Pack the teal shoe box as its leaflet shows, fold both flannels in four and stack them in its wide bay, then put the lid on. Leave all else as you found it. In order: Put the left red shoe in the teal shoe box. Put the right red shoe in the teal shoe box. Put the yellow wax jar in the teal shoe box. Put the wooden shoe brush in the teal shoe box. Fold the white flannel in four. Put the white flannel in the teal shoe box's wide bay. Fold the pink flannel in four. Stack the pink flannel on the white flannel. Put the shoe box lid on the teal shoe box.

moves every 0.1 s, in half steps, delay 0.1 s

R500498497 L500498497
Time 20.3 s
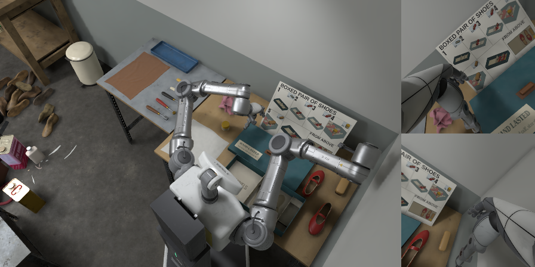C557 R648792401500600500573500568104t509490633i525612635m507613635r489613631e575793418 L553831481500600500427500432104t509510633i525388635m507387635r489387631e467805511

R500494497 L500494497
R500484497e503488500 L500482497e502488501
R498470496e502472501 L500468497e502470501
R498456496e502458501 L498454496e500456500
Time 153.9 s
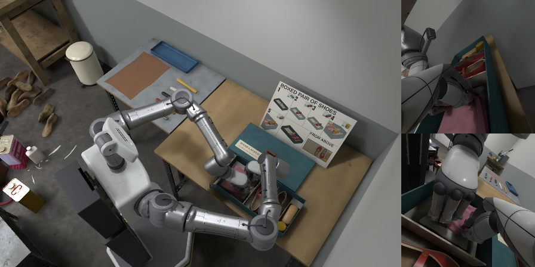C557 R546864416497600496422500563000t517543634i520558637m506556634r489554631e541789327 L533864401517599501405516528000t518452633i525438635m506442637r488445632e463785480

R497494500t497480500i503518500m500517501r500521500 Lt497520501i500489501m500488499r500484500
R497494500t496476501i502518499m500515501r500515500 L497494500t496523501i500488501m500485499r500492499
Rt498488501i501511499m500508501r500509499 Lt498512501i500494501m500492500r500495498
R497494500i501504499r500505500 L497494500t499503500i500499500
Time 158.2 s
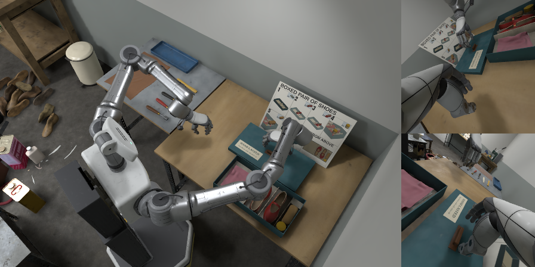C557 R576852452500600499423500564065t512510634i525591635m506591636r489592631e541792374 L485843474500600501400500491030t515472634i525426635m506427635r488425631e402762530

R497514500
R497514500
R497522500
R497530500
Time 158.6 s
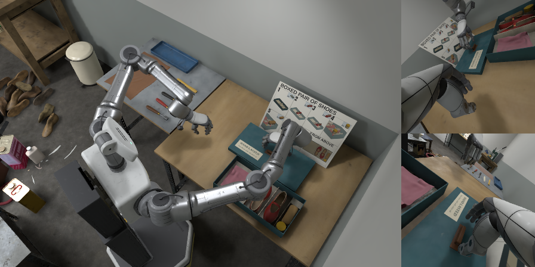C557 R575855452500600499423500564065t512510634i525591635m506591636r489592631e541794375 L485843474500600501400500491030t515472634i525426635m506427635r488425631e402762530

R497532498
R497526498
R497514498
hold
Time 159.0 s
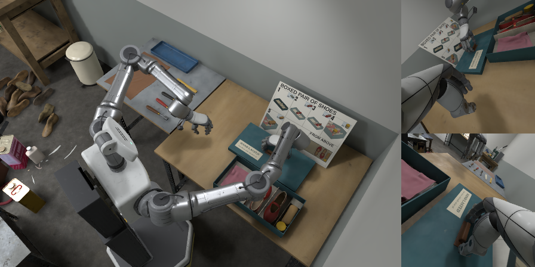C557 R576863453500600499423500564065t512510634i525591635m506591636r489592631e540798376 L485843474500600501400500491030t515472634i525426635m506427635r488425631e402762530

hold
Rt501503500i500498500m500498500r500498500
Rt501507500i500495500m500495500r500495500
Rt501506500i500495500
Rt501505500i500495500m500495500r500495500
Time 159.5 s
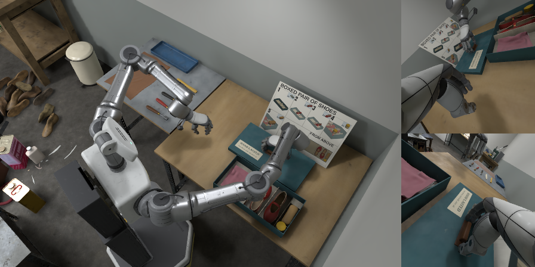C557 R576863452500600499423500564059t512513634i525588635m506588636r489589631e540798376 L485843474500600501400500491030t515472634i525426635m506427635r488425631e402762530

Rt501504500i500495500m500495500r500495500
Ri500495500m500498500r500495500
Rt500499500i500495500m500500499r500495500
Ri500495500r500495500
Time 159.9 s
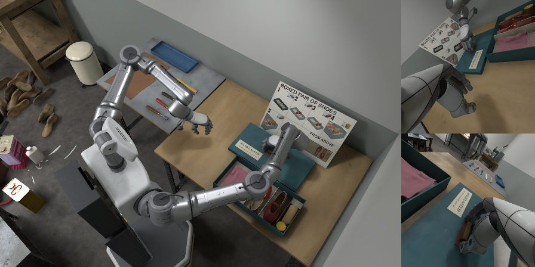C557 R576863452500600499423500564054t513515634i525584635m506585636r489584632e540798376 L485843474500600501400500491030t515472634i525426635m506427635r488425631e402762530

Ri500495500r500495500
Ri500495500r500495500
R497500498i500494500r500495500
Rt500502500i500499500r500500499
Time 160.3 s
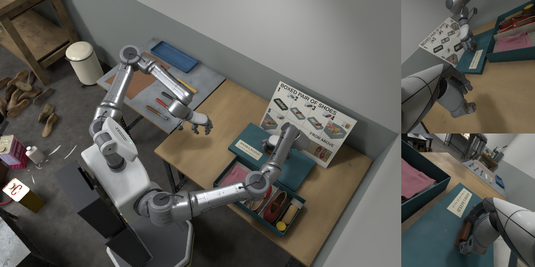C557 R575862453500600500423500564054t512513634i525580636m506586635r489577632e540798376 L485843474500600501400500491030t515472634i525426635m506427635r488425631e402762530

Rt501514499i499493499m500497500r500501500
Rt502526496i499487497m500494499r500502500
Rt503534492i498481495m500491498
Rt503532492
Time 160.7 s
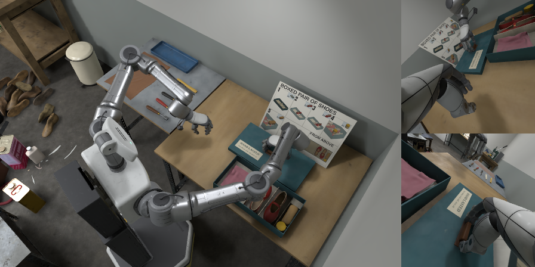C557 R576862452500600499423500564050t513516634i525581636m506584635r489577631e540798376 L485843474500600501400500491030t515472634i525426635m506427635r488425631e402762530

R496498499t503533492i498478494m500490498r500498500
R496478499t503533492e499486512
R496450499t503532492e501472508
R498418499t503533492e501460506
R494404495t503533492e504458498
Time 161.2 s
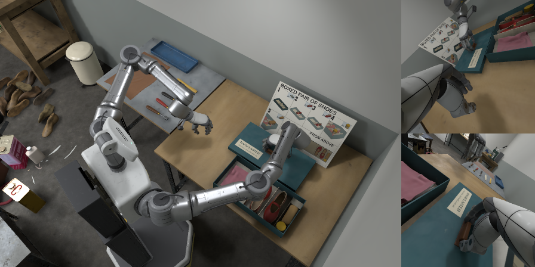C557 R576858453500600499423500564049t513517634i526581636m506584635r489575631e541794375 L485843474500600501400500491030t515472634i525426635m506427635r488425631e402762530

R487410478t503533492e507456473
R477430453t503533492e511462441
R469460427t503533492e511478408
R461484409t503533492e508488392
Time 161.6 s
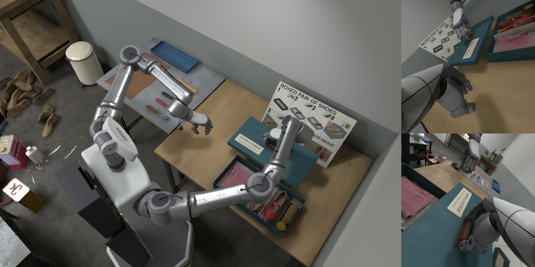C557 R573841448501600499423501564049t513517634i526581636m506584635r489575631e543785366 L485843474500600500400500491030t515472634i525426635m506427635r488425631e402763530

R457500401t503533492e499492387
R457500401t503533492e493490395
R456500402t503533492e487492400
R456500402t503533492e480488403
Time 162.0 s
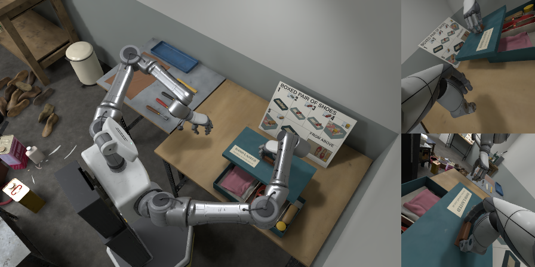C557 R565839428501600500423501564049t513517634i526581636m506584635r489575631e543781340 L485843474500600501400500491030t515472634i525426635m506427635r488425631e402762530

R456500402t503533492e475486409
R457500403t503533492e470486413
R460502413t503533492e469486425
R466506425t503533492e473490440
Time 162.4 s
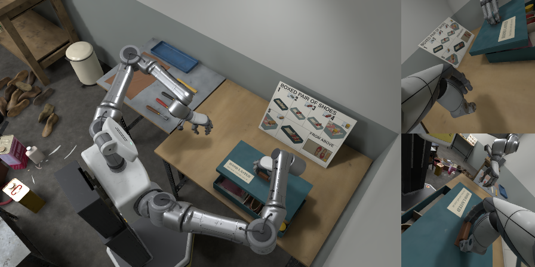C557 R556840404501600500423501564049t513517634i526581636m506584635r489575631e535776314 L485843474500600500400500491030t515472634i525426635m506427635r488425631e402762530

R479518454t503533492e485500469
R489526482t503533492e499508494
R495520496t503533492
R498506499499500502500t503533492
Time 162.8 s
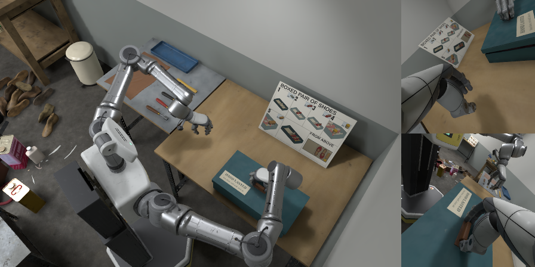C557 R553843396500600500423500564049t513517634i526581636m507584635r489575631e533776309 L485843474500600501400500491030t515472634i525426635m506427635r488425631e402763530

Rt503533492
Rt503533492
Rt503533492
R497496500t503533492
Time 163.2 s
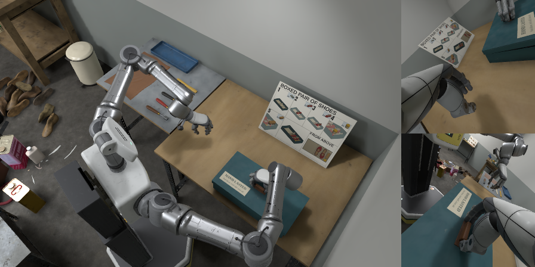C557 R553844396499600499423500564049t513517634i526581636m507584635r489575631e533777309 L485843474500600501400500491030t515472634i525426635m506427635r488425631e402762530

R498496503t503533492
Rt503533492
Rt503533492
Rt503533492
Rt503533492
Rt503533492
R497498500t503533492
R497502500500500497500t503533492
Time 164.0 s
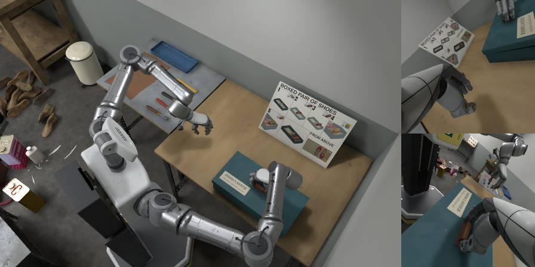C557 R553844396499600499423500564049t513517634i526581636m507584635r489575631e533777309 L485843474500600501400500491030t515472634i525426635m506427635r488425631e402762530

R497506500t503533492
R496508499t503533492
R494510501t503533492
R497510500t503533492
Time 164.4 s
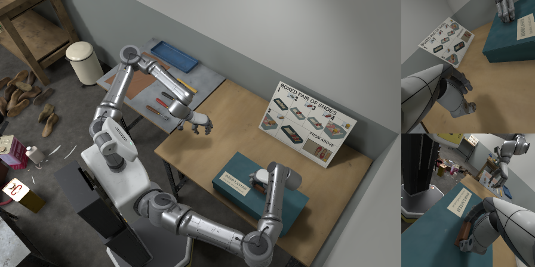C557 R553846396501600499423501564049t513517634i526581636m507584635r489575631e534777309 L485843474500600501400500491030t515472634i525426635m506427635r488425631e402762530

R497508500t503533492
R497508500t503533492
R497508500t503533492
R497508500t503533492
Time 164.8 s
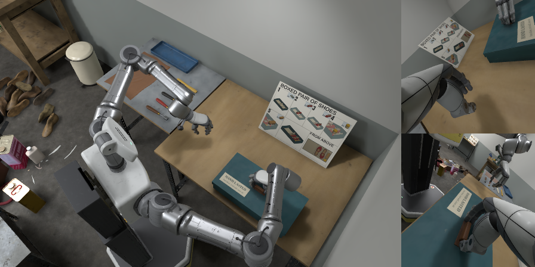C557 R553849396500600499423501564049t513517634i526581636m507584635r489575631e534778309 L485843474500600501400500491030t515472634i525426635m506427635r488425631e402762530

R497508500t503533492
R497508500t503533492
R497508500t503533492
Rt503533492
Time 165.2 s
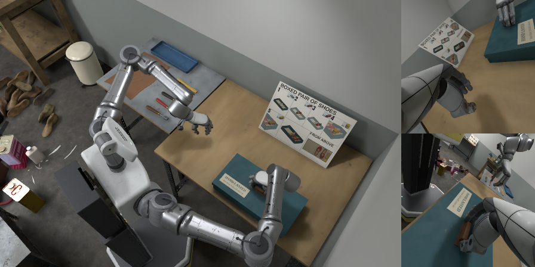C557 R553851396500600499423501564049t513517634i526581636m506584635r489575631e534779309 L485843474500600501400500491030t515472634i525426635m506427635r488425631e402762530

R497500500t503533492
R497498500t503533492
Rt503533492
Rt503533492
Rt503533492
Rt503533492
Rt503533492
Rt503533492
R497500500t503533492
R497502500497502500500t503533492
R497504500496502502500t503533492
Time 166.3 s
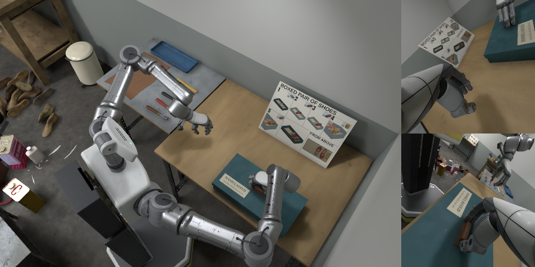C557 R553851396500600499423501564049t513517634i526581636m507584635r489575631e534780309 L485843474500600501400500491030t515472634i525426635m506427635r488425631e402762530

Rt503533492
Rt503533492
Rt503532492m500497500
Rt503532492i497477494
Rt503532492
R497498500t503532492
Rt503532492
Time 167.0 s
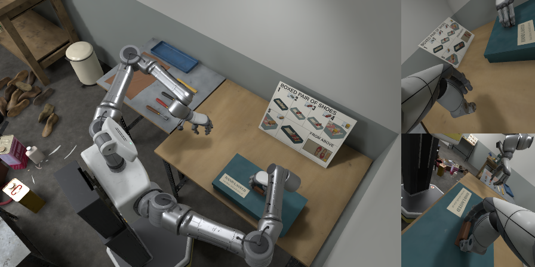C557 R553851396499600498423501564045t513518634i526582636m506577634r489575631e534780310 L485843474500600501400500491030t515472634i525426635m506427635r488425631e402762530

R497498500t503532492
Rt503532492i498476494
R497496500t503532492
Rt503531492m500497499
Rt502531492i497475494
Rt502530492
R497498500t501522495i497482496m500498499
Rt500506499i499495499m500499500
Rt500499500i500501500m500501500
